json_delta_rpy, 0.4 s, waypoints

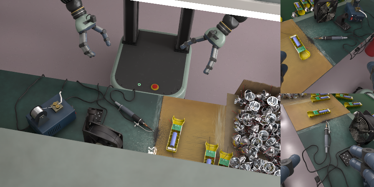R 608 -164 259, 46 58 -67, 86 -49 17, 81, tips 0 -54 146, 12 45 147, -12 45 147. L 583 232 262, 52 -56 -65, -67 -73 9, 126, tips 0 75 145, 12 -74 147, -12 -74 147. Camera 1674 166 1501, -57 -8 -81, -18 98 3

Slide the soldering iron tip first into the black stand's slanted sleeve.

{"right": {"position": {"x": 65.9, "y": 89.5, "z": -82.4}, "rotation": {"roll": -2.8, "pitch": -5.0, "yaw": -1.0}, "grip": 0.49, "thumb": {"thumb_x": 0.0, "thumb_y": 14.1, "thumb_z": 0.1}, "index": {"index_x": 0.0, "index_y": -7.1, "index_z": 0.1}, "middle": {"middle_x": 0.0, "middle_y": -7.1, "middle_z": 0.1}}, "left": {"position": {"x": -0.1, "y": 0.3, "z": -0.5}}}
